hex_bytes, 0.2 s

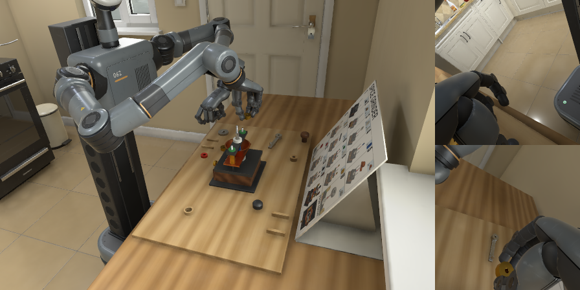R 59 432 891, 1 100 0, 74 0 68, 19, tips 17 29 124, 25 64 124, 6 64 125, -13 41 57. L -58 559 1091, 0 100 1, 78 -1 63, 30, tips 17 -15 108, 27 -78 109, 6 -44 74, -13 -40 66. Base. Camera 610, -3 52 85, 100 7 0

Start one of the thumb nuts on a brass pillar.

78469E7B67EA813721F5F8008008008008008008008008007FE80F7F2800800800800800800AFE800800800800800800800800800800800800800800800
